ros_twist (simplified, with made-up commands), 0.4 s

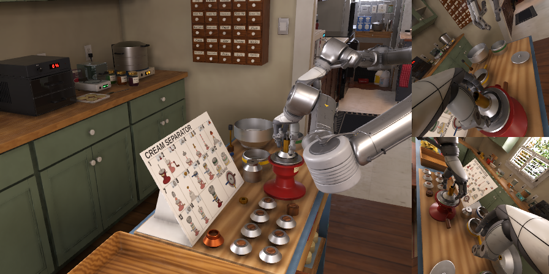R 522 -188 267, 0 0 -100, 76 65 0, 30, tips 15 28 134, 26 74 135, 7 74 136, -11 43 71. L 537 64 183, 1 1 -100, -65 76 0, 61, tips 12 -12 134, 26 -89 135, 7 -89 135, -11 -47 61. Base. Camera 267 1254 679, 41 -84 -35, -90 -43 -2

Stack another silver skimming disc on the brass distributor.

right_twist: {linear: {x: 0.000, y: 0.000, z: 0.000}, angular: {x: 0.00, y: 0.00, z: 0.00}}
right_gripper: {position: 0.030}
right_thumb: {thumb_x: 0.000, thumb_y: 0.000, thumb_z: 0.000}
right_index: {index_x: 0.000, index_y: 0.000, index_z: 0.000}
right_middle: {middle_x: 0.000, middle_y: 0.000, middle_z: 0.000}
right_ring: {ring_x: 0.000, ring_y: 0.000, ring_z: 0.000}
left_twist: {linear: {x: 0.020, y: 0.107, z: 0.104}, angular: {x: 0.00, y: 0.00, z: 0.00}}
left_gripper: {position: 0.068}
left_thumb: {thumb_x: 0.002, thumb_y: -0.002, thumb_z: 0.000}
left_index: {index_x: -0.002, index_y: 0.001, index_z: 0.000}
left_middle: {middle_x: 0.000, middle_y: 0.003, middle_z: 0.000}
left_ring: {ring_x: 0.000, ring_y: 0.003, ring_z: 0.017}
cmd_vel: {linear: {x: 0.000, y: 0.000}, angular: {z: 0.000}}
